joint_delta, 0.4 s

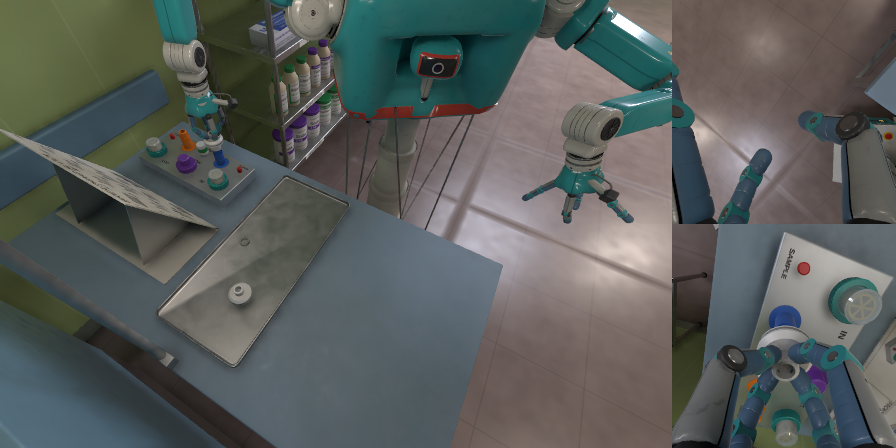R joints 22 138 -105 133 104 -11 46, 26 -561 997, 1 1 -100, 43 -90 0, 14, tips 0 -12 123, 14 0 123, 0 15 123, -13 0 123. L joints 57 56 -63 123 -124 103 24, 418 273 1030, 27 28 -92, 66 -75 -4, 36, tips 0 25 124, 96 0 108, 0 -24 123, -96 0 108. Torso joints 573. Base. Camera 793 -334 1578, -58 10 -81, 13 99 3

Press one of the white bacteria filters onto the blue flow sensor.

R461475520495456530553486t500521486i471500479m500470479r528500481 L500500500500500500500501i499500500m500499500
